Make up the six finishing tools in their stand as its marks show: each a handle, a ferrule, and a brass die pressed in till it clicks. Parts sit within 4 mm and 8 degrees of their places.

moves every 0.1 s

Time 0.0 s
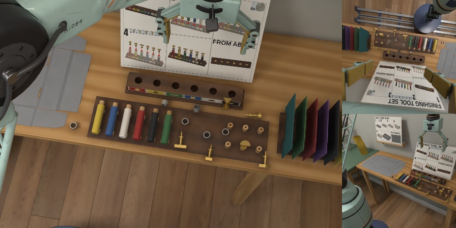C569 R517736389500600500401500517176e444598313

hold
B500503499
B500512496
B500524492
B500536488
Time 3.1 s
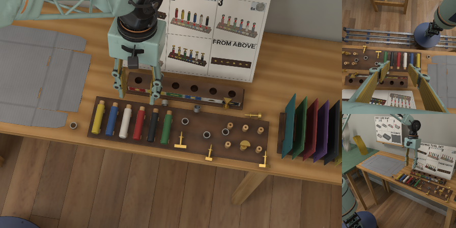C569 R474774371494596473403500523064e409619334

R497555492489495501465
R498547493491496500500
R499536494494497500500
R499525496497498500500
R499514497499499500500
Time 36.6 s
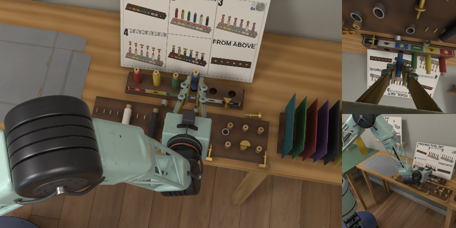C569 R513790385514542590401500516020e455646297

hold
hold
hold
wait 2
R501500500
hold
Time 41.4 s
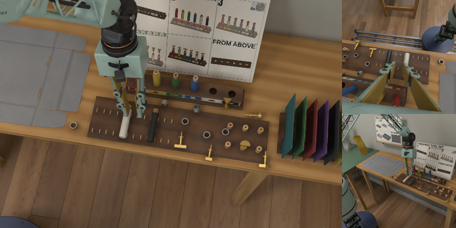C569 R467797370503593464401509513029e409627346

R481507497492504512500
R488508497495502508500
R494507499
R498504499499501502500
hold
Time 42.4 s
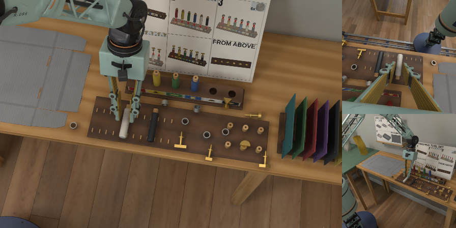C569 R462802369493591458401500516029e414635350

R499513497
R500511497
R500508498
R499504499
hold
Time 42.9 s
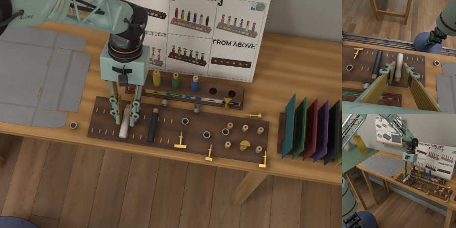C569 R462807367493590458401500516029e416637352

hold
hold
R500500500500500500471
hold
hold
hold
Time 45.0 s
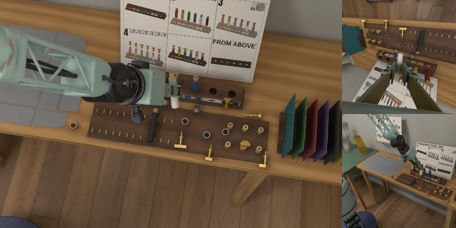C569 R497778376540584536408533523020e407607314

R543492509532496499500
R545494509532494501500
R544497509531493503500
R540506508528492505500
R535514507524491506500
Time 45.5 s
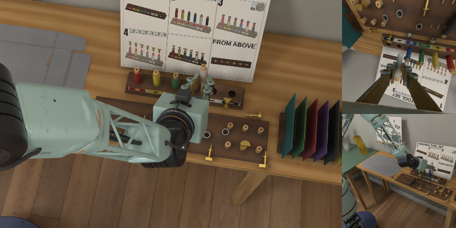C569 R519777381529558576404515525020e435623299

R529521505520491506500
R521528503516493506500
R513529500513495506500
R506523500508497504500
R503515499504499502500
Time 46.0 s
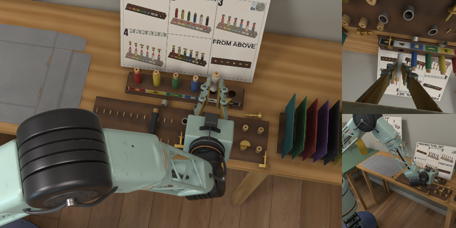C569 R527789383514542590401500516020e458649293

R501508500
hold
hold
R500502499
R500505499
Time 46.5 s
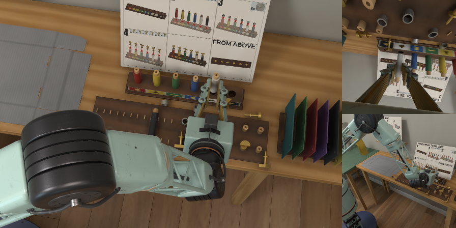C569 R527791382515542590401500516020e460651293

R500509499
R500511499
R500513499
R500513500
R501513500
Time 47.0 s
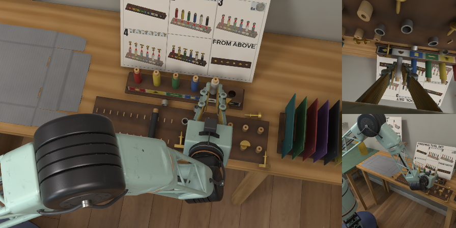C569 R527797382515542590401500516020e462656294

R500511500
R500507500
hold
hold
hold
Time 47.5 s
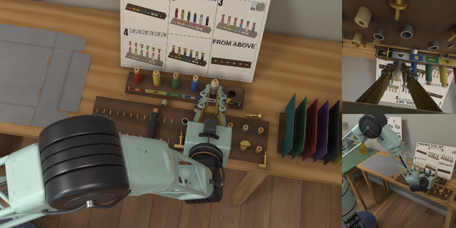C569 R527799382515542590401500516020e464658294

R500500500500500500510
R500500500500500500508
hold
hold
hold
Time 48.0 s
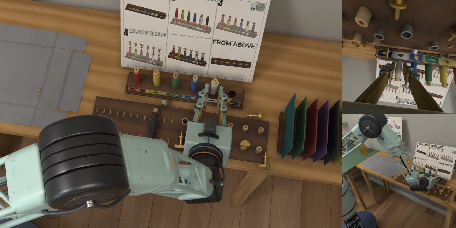C569 R527799382515542590401500516029e463658294

hold
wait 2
R499496494
R497492489499500500500
R491490485495503498500
R485492485489506496500
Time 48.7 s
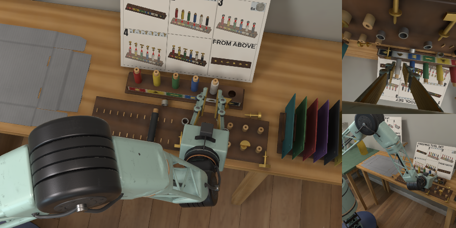C569 R525796377519546587402503519029e461653292

R480493488481508494500
R478497491475508493500
R476500494471507492500
R478501494469506493500
R478501495468505495500
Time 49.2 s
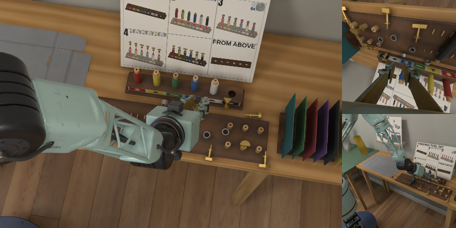C569 R514795373536574557407526525029e438628304

R478501495467504498500
R478500495467504500500
R479500496468504501500
R479501496469504502500
R480500496469505503500
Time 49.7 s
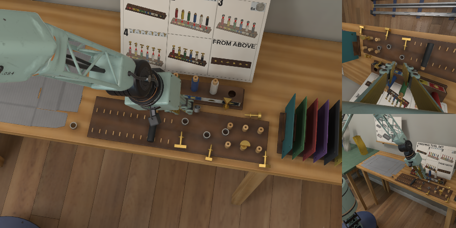C569 R502796370536593510407535512029e419619323

R479500496471506506500
R478501496473506510500
R476502495475507514500
R474503496479508518500
R474504496484507520500
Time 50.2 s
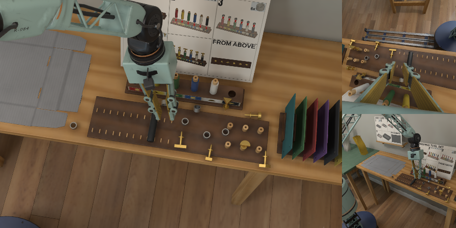C569 R490796367512594468402517511029e417629341

R477506496488506518500
R481507497492505514500
R488508497496503509500
R494507497498501505500
R498504499
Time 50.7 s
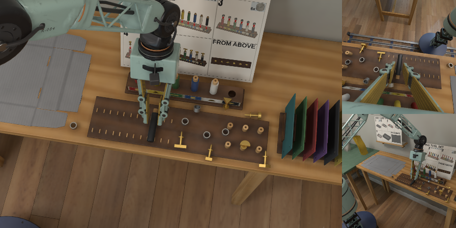C569 R483800366494591459401501516029e424639346

hold
hold
hold
R500504499
R500509498
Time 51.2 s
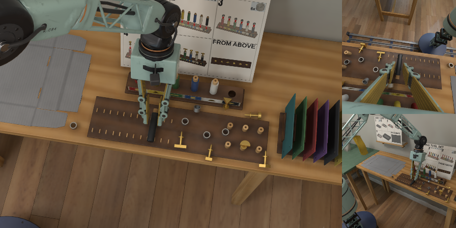C569 R483801365494591459401500516029e425640346

R499513497
R499513497
R500511498500500500500
R500507498
R500503499
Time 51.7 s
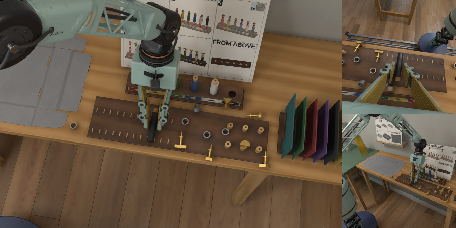C569 R483807364493591458401500516029e427644347

hold
hold
R500501500500500500471
hold
R500500500
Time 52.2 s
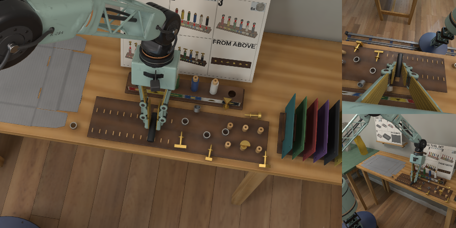C569 R483807364494591458401500516021e427644347

hold
hold
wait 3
R500493500
R501484500501500500500
R503470501506500499500
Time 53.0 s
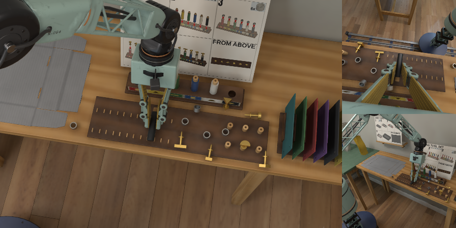C569 R483804364494591459401500516020e426641346

R506459502512500499500
R514452504519501498500
R524452507525501498500
R532459509528500498500
R538469511530500497500
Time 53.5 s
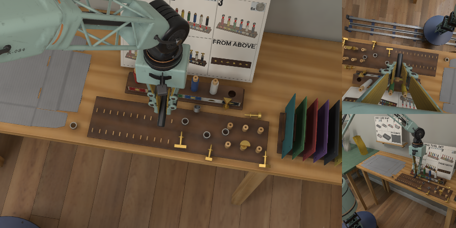C569 R492780367499600492401500516020e419620324

R538480510528501496500
R535486509526501496500
R532490509524500496500
R530492508522500496500
R530493507522500496500
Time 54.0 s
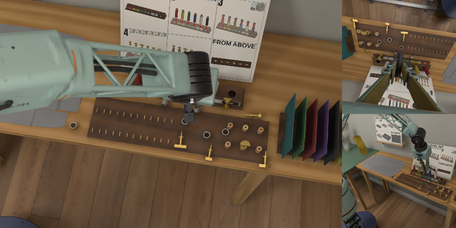C569 R510773372505594534401499516020e424617306

R530494508522500496500
R530494508522500497500
R533497509522501497500
R537501509524501496500
R538507510525501496500
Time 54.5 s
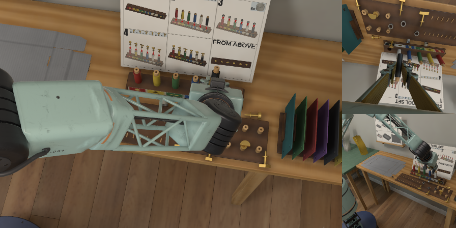C569 R527771377509576565401499516020e438625296

R535518509525501495500
R531528508524501495500
R524533505521501496500
R514533502516501497500
R506529501511502498500
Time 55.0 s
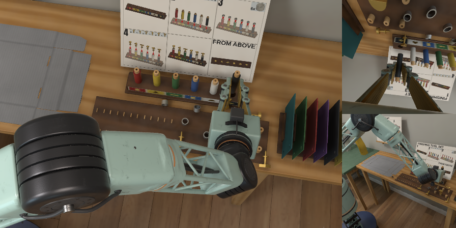C569 R541784380513548587401499515020e459650291

R502523500507502498500
R500513500
hold
hold
R500501500
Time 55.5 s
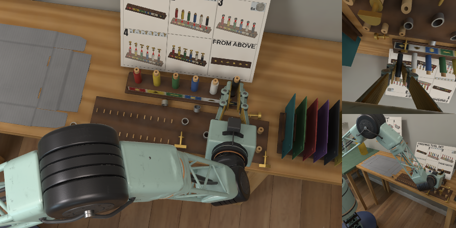C569 R542790380515542590401500516020e464657291

hold
hold
hold
R500502501
R500504501
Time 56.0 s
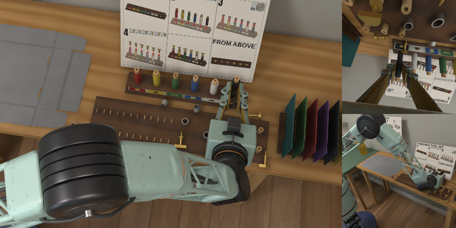C569 R542791380515542589401500516020e464657291

R500508501
R500511500
R500513500
R500513499
R500512500
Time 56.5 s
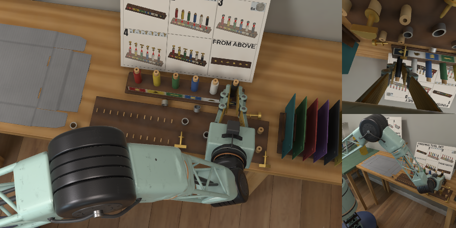C569 R542797380515542590401500516020e466662291

R500512500
R500508500
hold
hold
R500500500499500500510
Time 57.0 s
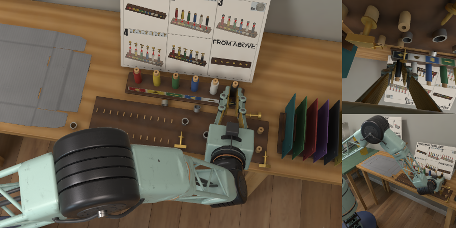C569 R542799380515542590401500516020e467664292

R500500500499500500508
hold
R500500500
hold
hold
hold
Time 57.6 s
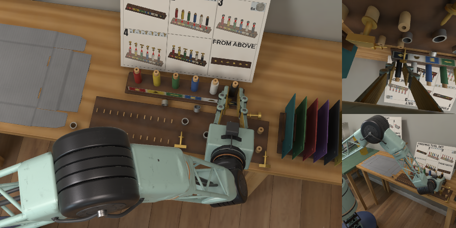C569 R542799380515542589401500516029e467664292

R499495494
R497490488
R492481483499498500500
R485478483497496499500
R466483486494493498500
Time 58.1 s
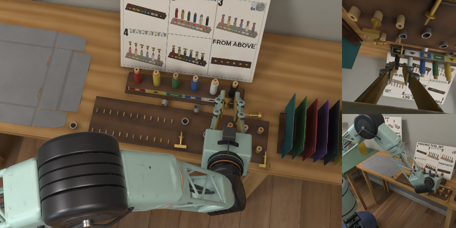C569 R536791373513545589401502513029e464656287

R447493491491489497500
R437500494488486497500
R436502494486485497500
R436502493484482496500
R435503493483480496500
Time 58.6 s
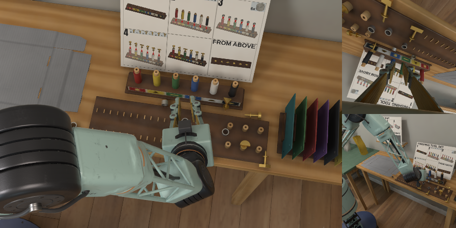C569 R503791369498563578401512488029e450637290

R436503493482480496500
R436503494481479496500
R436503494480478496500
R436503493480479495500
R436503493481480495500
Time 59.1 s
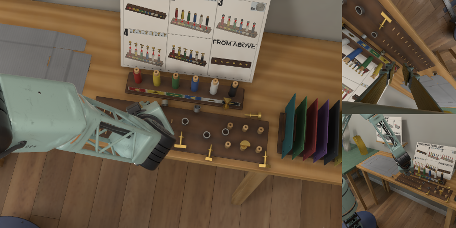C569 R468793366484585551413513451029e431620301

R436502493481481496500
R437503493482482496500
R437504493484483497500
R440507494486486498500
R445510495488489498500
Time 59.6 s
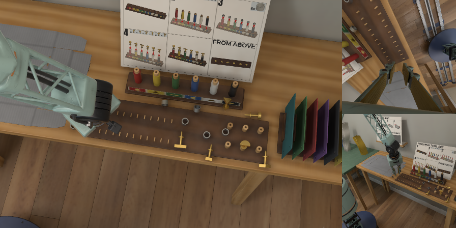C569 R436796362482596522431503428029e410609314

R456513496491491499500
R467516497494494500500
R482517499497497501500
R492513500498498501500
R498506500
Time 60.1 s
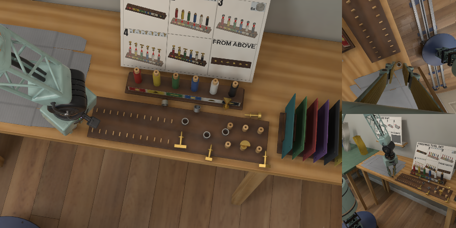C569 R424803361482598513437499423029e405610324

R499502501
hold
hold
hold
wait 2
R500502499
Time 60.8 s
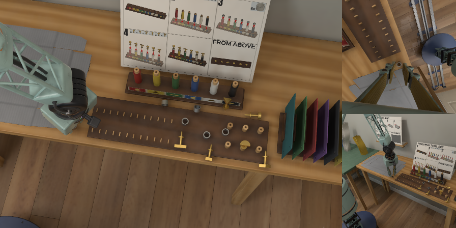C569 R423803362482597513437498423029e405611324

R500506500
R499510501
R499513501
R499511500
R499508500
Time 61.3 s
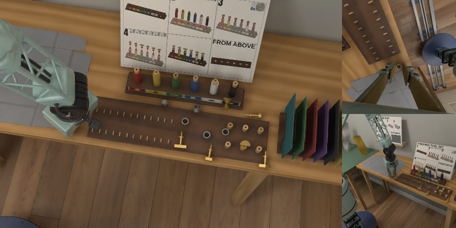C569 R423808362482597513437498422029e409614327

hold
hold
hold
hold
R500500500500500500471
R500500500
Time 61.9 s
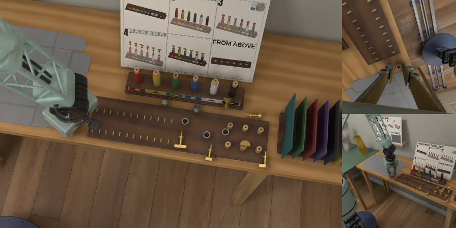C569 R423809362482597513437498423029e409615328

hold
hold
hold
hold
hold
hold
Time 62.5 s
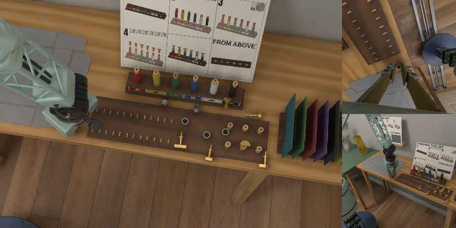C569 R423809362482597513437498423019e409615328

R500494500
R501486501
R507476506500498499500
R516470513499495498500
R528468521498491497500
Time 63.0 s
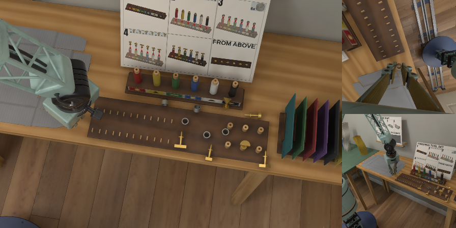C569 R428798365484598512441500419019e403609324

R537469528497488495500
R543471533497485494500
R545474535497483492500
R546476536497483491500
R545477536498484490500
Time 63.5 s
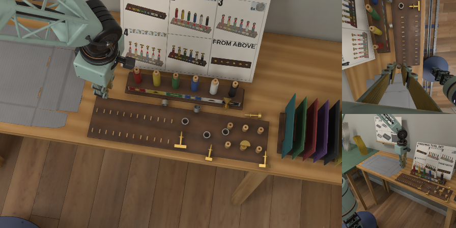C569 R451783383492600502467499406019e400609328

R543479533499486491500
R540483531499488493500
R534492527499492495500
R526501521500495496500
R516507513501497496500
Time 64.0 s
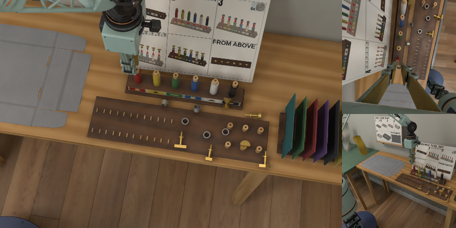C569 R468777396499600498482498402019e404616336

R508509506501498497500
R502506502
hold
R500500500
hold
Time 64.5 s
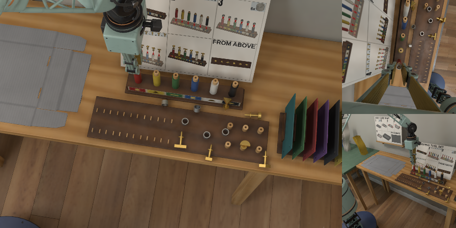C569 R470779397502600499484499401019e404617337

hold
hold
R500501500
R501504500499500500500
R501505500
R502504500
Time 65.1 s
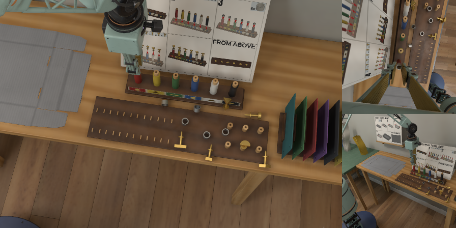C569 R470781397502600498484498401019e405618338

R502501499500501501500
R503501499501500505500
R503502499501500509500
R504503499502500512500
R503504500502500514500
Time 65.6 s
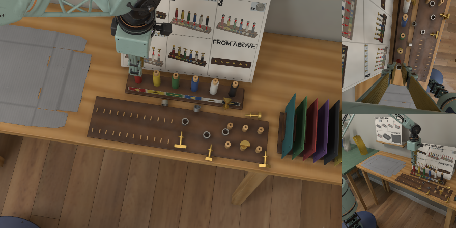C569 R472782397491600499484497401019e411622337

R502505500502500512500
R501506501502500509500
R500506500502500505500
R500505500
hold
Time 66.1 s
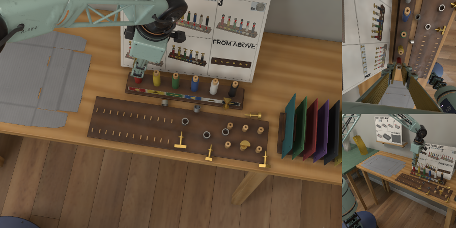C569 R472785397477597502484498401019e420629337

hold
R500500500500500500510
hold
hold
hold
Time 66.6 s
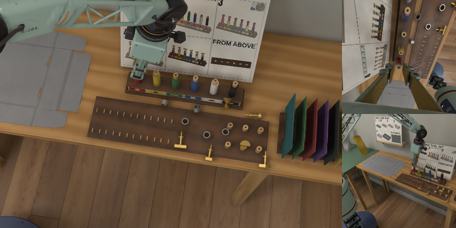C569 R472785397477597502484498401030e420629337

hold
hold
R501494500
R503487498500502500500
R508486488502508502500
R513490477505514505500
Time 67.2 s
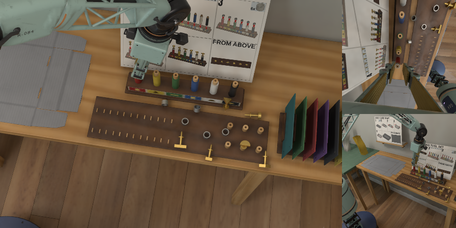C569 R475780394476597505477499403030e419627334

R517494471509520507500
R516496470510524508500
R515498472511526508500
R514500475511526508500
R514502476511526508500
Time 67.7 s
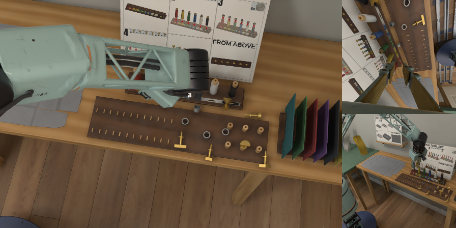C569 R483779379473590535435510424030e428623314

R515506478511526509500
R514511481511526509500
R513516485511527508500
R510522492511527508500
R508526498510526508500
